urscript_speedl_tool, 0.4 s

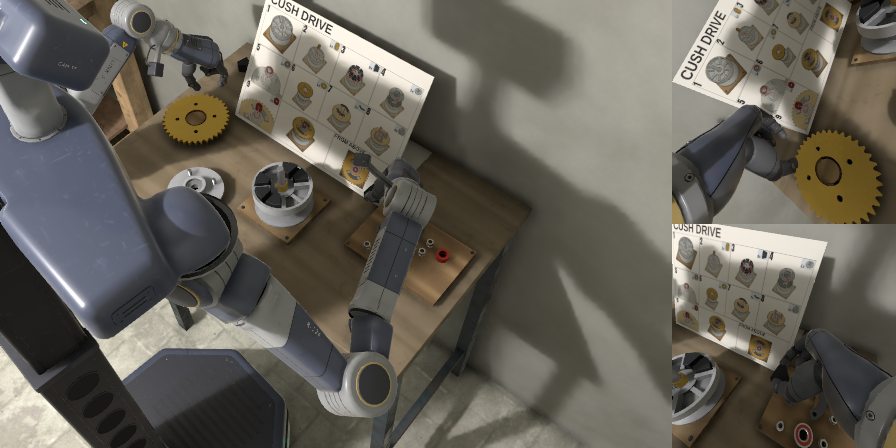R 70 1104 826, -45 85 28, 52 0 86, 13, tips 15 27 124, 15 65 125, 7 44 63, -10 42 56, -22 42 51. L -284 1122 1127, -1 99 11, -98 1 -19, 22, tips 15 -21 125, 15 -72 125, 7 -44 74, -10 -40 66, -22 -40 59. Base. Camera 1226, 0 83 56, 100 0 0

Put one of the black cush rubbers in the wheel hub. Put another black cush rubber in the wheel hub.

speedl(in_tool([0.125, -0.057, 0.023, 0.38, 0.01, -0.60]), a=5) # right
rq_move(255) # right
set_thumb([0.000, 0.000, 0.000]) # right
set_index([0.000, 0.000, 0.000]) # right
set_middle([0.000, 0.000, 0.000]) # right
set_ring([0.000, 0.000, 0.000]) # right
set_little([0.000, 0.000, 0.000]) # right
speedl(in_tool([-0.183, -0.084, 0.083, -0.12, -0.58, -0.30]), a=5) # left
rq_move(195) # left
set_thumb([0.000, 0.000, 0.000]) # left
set_index([0.000, 0.000, 0.000]) # left
set_middle([0.000, 0.000, 0.000]) # left
set_ring([0.000, 0.000, 0.000]) # left
set_little([0.002, 0.002, 0.004]) # left
set_base([0.000, 0.000, 0.000])
